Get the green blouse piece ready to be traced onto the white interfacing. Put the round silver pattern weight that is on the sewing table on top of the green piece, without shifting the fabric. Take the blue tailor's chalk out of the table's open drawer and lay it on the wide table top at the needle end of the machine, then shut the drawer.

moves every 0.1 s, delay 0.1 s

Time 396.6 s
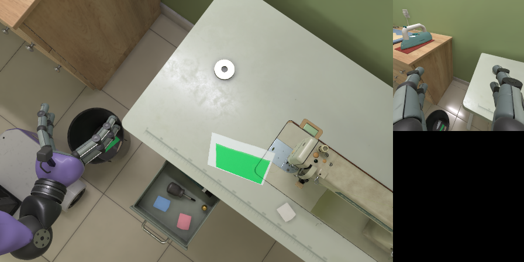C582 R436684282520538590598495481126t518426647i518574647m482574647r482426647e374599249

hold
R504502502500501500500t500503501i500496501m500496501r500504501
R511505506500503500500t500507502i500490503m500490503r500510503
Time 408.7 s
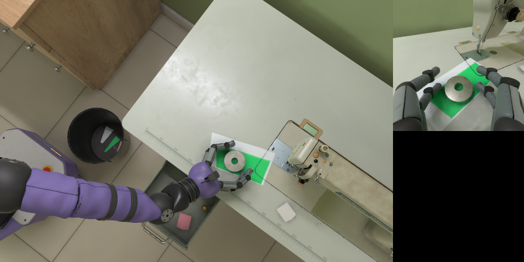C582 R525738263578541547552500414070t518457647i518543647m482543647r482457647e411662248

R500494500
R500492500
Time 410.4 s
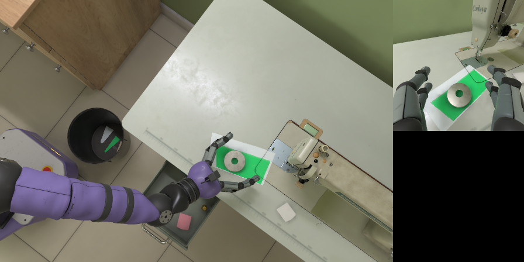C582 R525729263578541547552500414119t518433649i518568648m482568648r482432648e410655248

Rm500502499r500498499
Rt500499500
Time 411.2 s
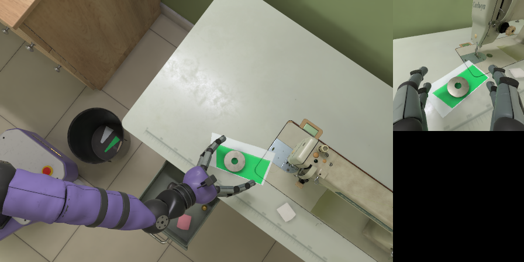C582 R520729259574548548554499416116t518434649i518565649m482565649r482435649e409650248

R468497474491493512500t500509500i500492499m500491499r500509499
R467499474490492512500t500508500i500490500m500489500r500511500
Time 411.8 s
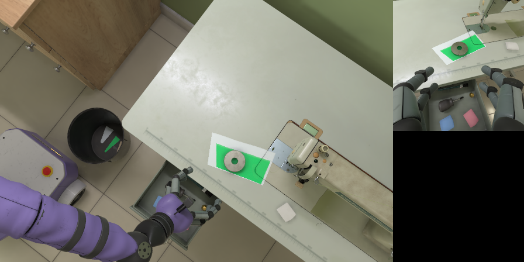C582 R498729241552573544567497426088t518446647i518551647m482549647r482451647e405637248

R469516476488493509500t500505500i500500499m500499500r500501500
R474520480489495507500t500499500i500492500m500492500r500509500e503502506
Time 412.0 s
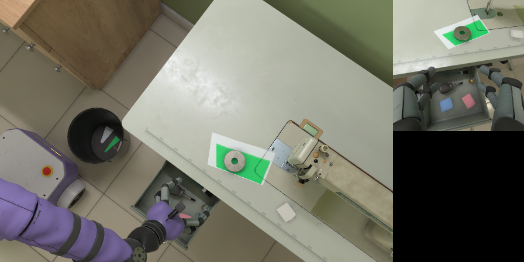C582 R490732235544580539571495430083t518450647i518549647m482547647r482453647e404636248

R481522486492496505500t500499500i500498500m500499500r500501500e505507505
R490520492496498503500i500498500m500499500r500501500
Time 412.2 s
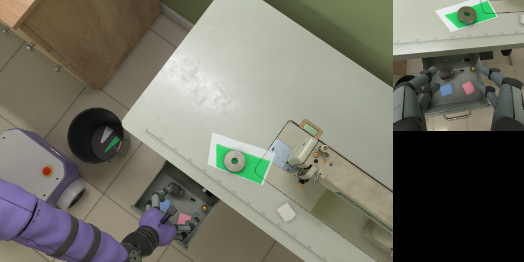C582 R484737230538586534574493433079t518452647i518547646m482545647r482455647e404636249

R497515497t500508499i500492499m500493499r500507499
R500508500t500503500i500501500m500502500r500498500
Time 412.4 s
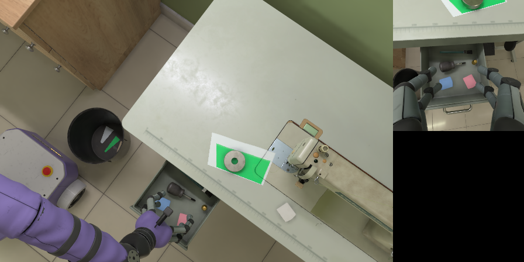C582 R481741228536588532576493435078t518451647i518545647m482543647r482457647e405638249

Rt500503500i500497500m500498500r500502500
Rt500499500i500504500m500505500r500495500
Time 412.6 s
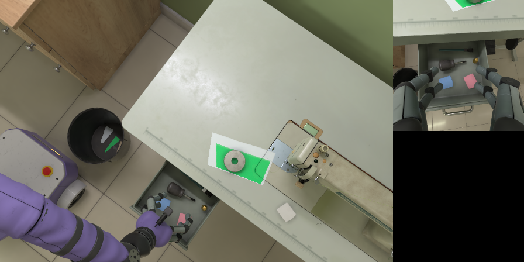C582 R481743228535588532576493435069t518456647i518541646m482540646r482460646e406639249

Rm500503500r500497500
R500501500i500503500
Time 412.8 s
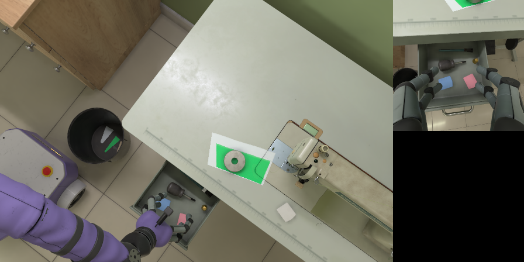C582 R481743228535588532576493435072t518455647i518543646m482543646r482457646e406639249

R500506498
R500512497
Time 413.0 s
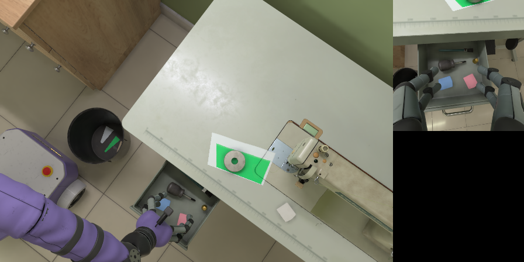C582 R481744228535588532576493435074t518455647i518545646m482544647r482456646e406639249

R499518497
R499520498
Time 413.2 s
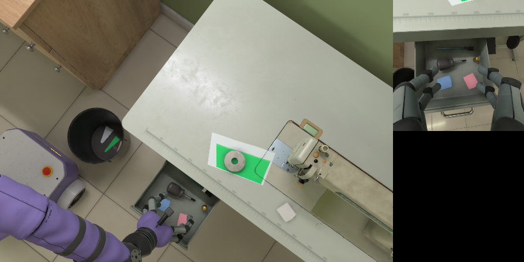C582 R481747228535588532576493435074t518455647i518545646m482545647r482455647e406641248

R500522499
R500520500
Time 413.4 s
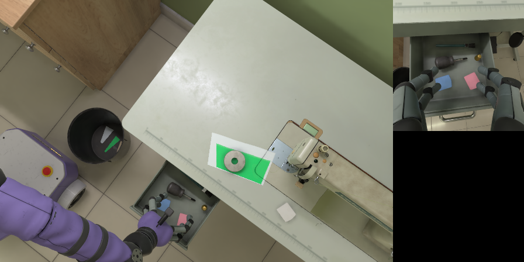C582 R481752227535588532576493435074t518455647i518545647m482545647r482455647e407644247

R500517500
R500512500
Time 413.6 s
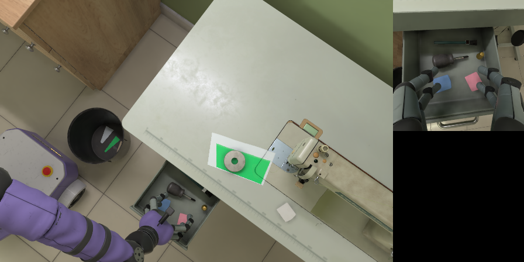C582 R481757227535588532576493435074t518455647i518545647m482545647r482455647e408648246

R500507500
hold
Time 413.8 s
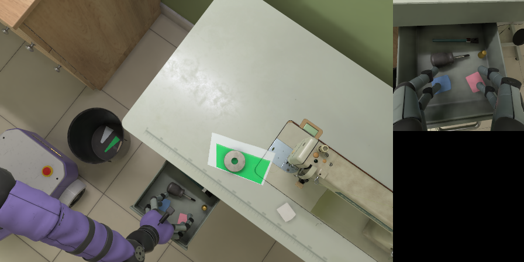C582 R481759227535588532576493435074t518455647i518545647m482545647r482455647e408650245

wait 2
R500502500
R500504500
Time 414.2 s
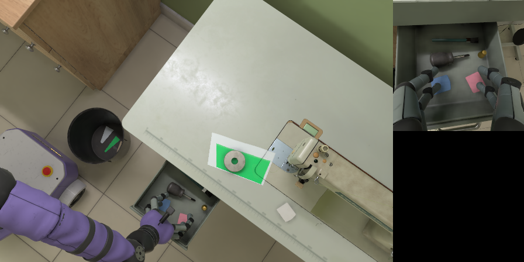C582 R481759227535588532576493435074t518455647i518545647m482545647r482455647e408650245

R499506500
R499506500
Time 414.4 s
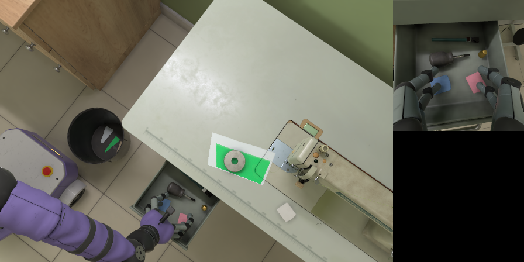C582 R481760227535588532576493435074t518455647i518545647m482545647r482455647e408651245

R500505500
R500500500
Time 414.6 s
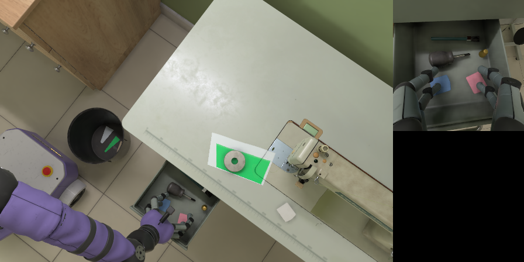C582 R481761227536588532576493435074t518455647i518545647m482545647r482455646e409652245

hold
hold
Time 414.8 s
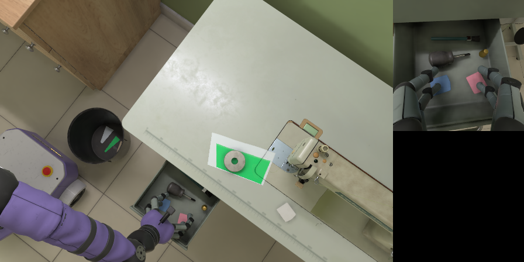C582 R481761227535588532576494435074t518455647i518545647m482545647r482455646e409652245

hold
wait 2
R503501499r500499501
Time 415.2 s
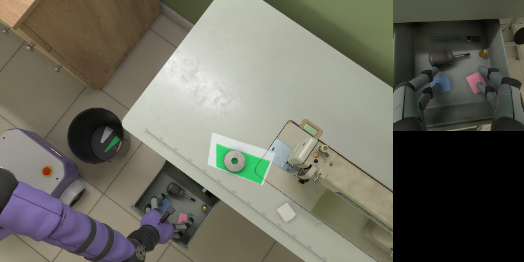C582 R481761227535588532576493435074t518455647i518545647m482545647r482455646e409651245

R507502498
R511502497
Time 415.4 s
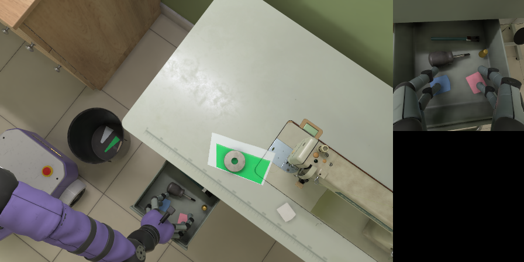C582 R482761227535588532576493435074t518455647i518545647m482545647r482454646e409652245

R513501497t500501500i500499500m500499500r500503500
R508497499499498500500t500504500i500495500m500495500r500506500
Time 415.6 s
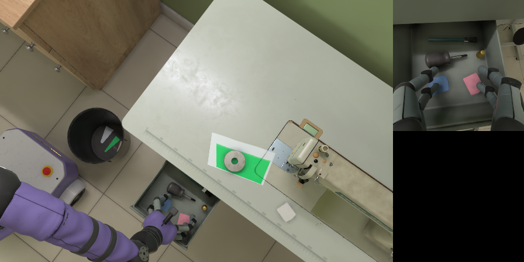C582 R484761226535588532576494435074t518455647i518545647m482545647r482451647e409654245

R501493502499497500500t500508500i500489500m500489500r500512500
R496493505500495501500t500513499i500482498m500482498r500517499
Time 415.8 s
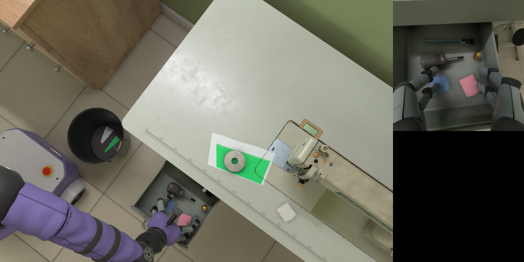C582 R486760226534588532577494436072t518456647i518544647m482544647r482454647e409656245

R493497506500492502500t500510498i500485497m500485496
R493499507500492502500t500498494i500504493m500504493r500499493
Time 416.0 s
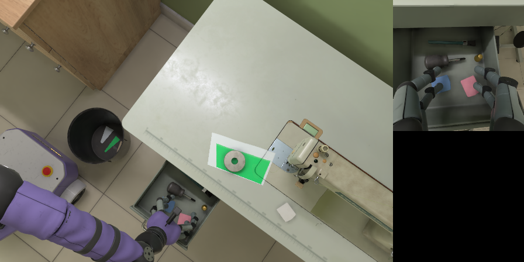C582 R485759227532589533579494439057t518462646i518535646m482535646r482462647e409655245

R492499508500492502500t500493499i500510500m500511500r500492499
R492499508500492502500t500499499i500503499m500504500r500499498
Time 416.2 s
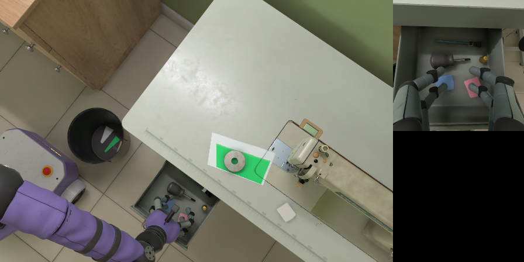C582 R483759229529589535583495444046t518467644i518529643m482528643r482469645e409655245

R492500507500492503500t500500496i500502494m500502494r500498495
R492500507500491503500t500502493i500500493m500499493r500501493
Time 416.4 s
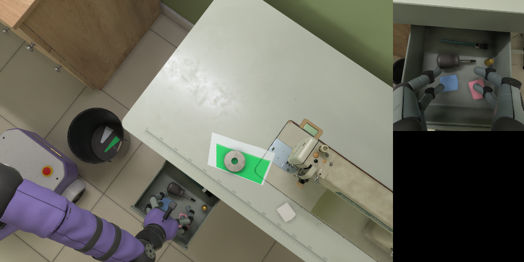C582 R481759231525590537586497449059t518461644i518537643m482537643r482463644e409654246

R493501507499492502500t500500494i500501493m500501493r500499493
R494504506500494502500t500501495i500498493m500498493r500502493
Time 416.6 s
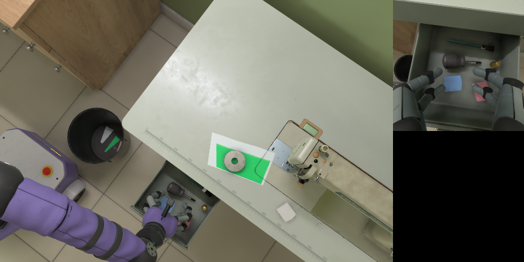C582 R479759232520590538589499455055t518464639i518534638m482534638r482465639e410655247

R496507504500496501500i500497494m500497494r500503493
R498511502
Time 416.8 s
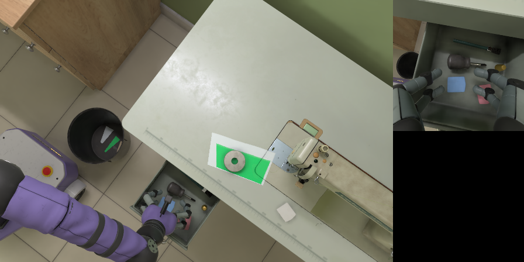C582 R478759234517591539592500460054t518464636i518534634m482534635r482465635e410655247

R499511501500499500500t500501498r500501498
R500507500t500503497
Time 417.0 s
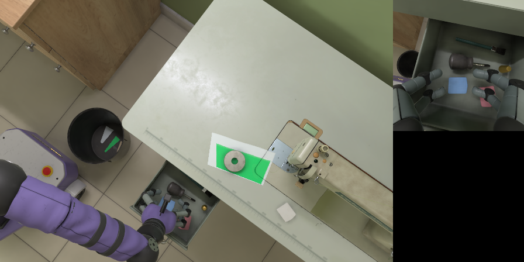C582 R477762234517591539592500461052t518465634i518532631m482532631r482468631e410657247

Rt500504499i500497499m500498499r500503499
Rt500503501i500494498m500494498r500506498
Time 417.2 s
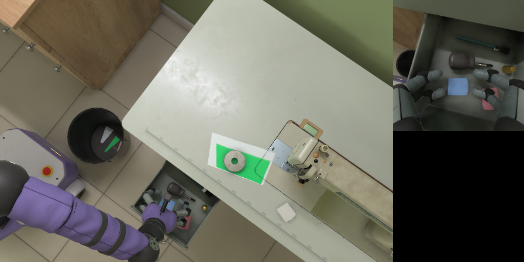C582 R477764234516591539592500462050t518466633i518532631m482532631r482468631e410658247

Rt500501499i500501500m500501500r500499500
R500500500i500502501m500502501r500498501
